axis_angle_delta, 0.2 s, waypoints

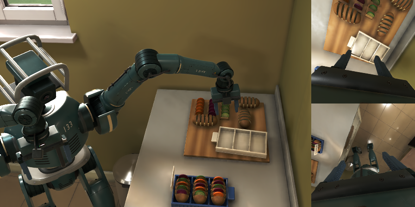R 348 -57 377, 0 0 -100, 0 -100 0, 110. L 267 679 188, -1 15 -99, 50 86 13, 69. Base. Camera 1137 -95 1136, -70 36 -62, 50 86 -7

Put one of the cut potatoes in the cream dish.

right position: 0.0 0.0 0.0
left position: -1.7 4.3 -2.6; rotation: 0.30 -0.05 -0.95 3.7
base: 0.0 0.0 0.0
